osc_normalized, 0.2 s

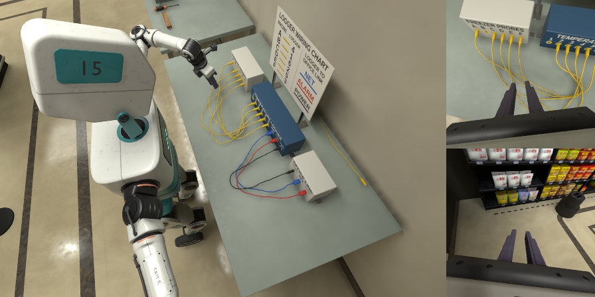R 314 -857 138, -24 -68 -70, -94 33 0, 24. L 391 359 162, 28 13 -95, 42 -91 0, 24. Base. Camera 287 -450 973, 6 47 -88, 97 -25 -7

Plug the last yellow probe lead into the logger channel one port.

[0.013, 0.003, -0.002, 0.000, 0.000, 0.000, 0.63, -0.004, 0.003, -0.002, 0.000, 0.000, 0.000, 0.63, 0.002, 0.000, 0.104]
